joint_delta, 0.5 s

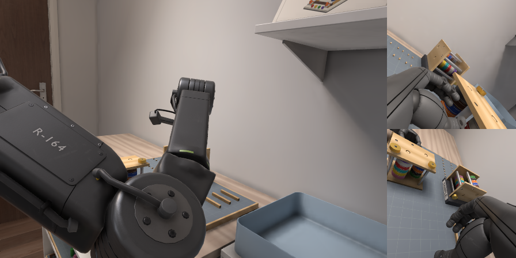R joints 32 50 -22 114 -112 80 173, 493 -223 191, 0 0 -100, 71 70 0, 37, tips 13 15 105, 17 64 105, 3 64 105, -11 64 102, -23 66 91. L joints 7 28 -17 88 119 -44 -4, 502 111 103, -8 -100 -5, -100 8 0, 23, tips 13 -22 104, 20 -57 106, 5 -57 105, -8 -34 56, -18 -33 50. Torso joints 728. Base. Camera 52 -617 401, 75 63 -20, 65 -76 6

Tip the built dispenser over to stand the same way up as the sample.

R499500500500499499499501t500499500r500500500l500500500 L497488461525484548507500t500500500i500500500m500500500r500500500l500500500 T501 B500500500
